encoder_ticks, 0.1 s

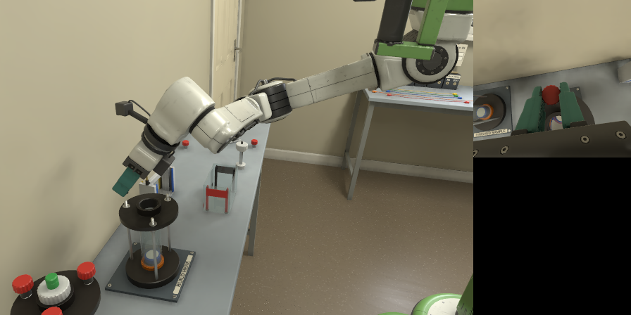R joints -4 66 -78 88 31 -94 -103, 900 391 227, 58 6 -82, 10 -100 0, 24. Torso joints 549. Base. Camera 546 929 619, 20 -86 -46, -97 -25 5
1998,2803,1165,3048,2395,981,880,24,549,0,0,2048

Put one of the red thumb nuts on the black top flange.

1999,2801,1164,3047,2393,983,881,19,549,0,0,2048
